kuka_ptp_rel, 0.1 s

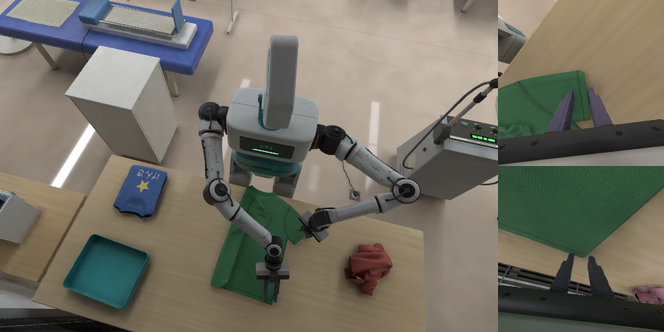R joints 82 -15 -117 54 -128 51 -100, 626 138 809, 65 12 -75, -23 97 -4, 30. L joints 100 61 -126 128 -100 64 -152, 322 245 804, -5 -6 -100, 62 78 -7, 30. Torso joints 350. Base. Camera 700 32 2100, -45 -8 -89, -21 98 2

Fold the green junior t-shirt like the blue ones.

R: PTP_REL {A1 0.03, A2 0.10, A3 -0.27, A4 0.41, A5 -0.74, A6 -0.17, A7 0.73}
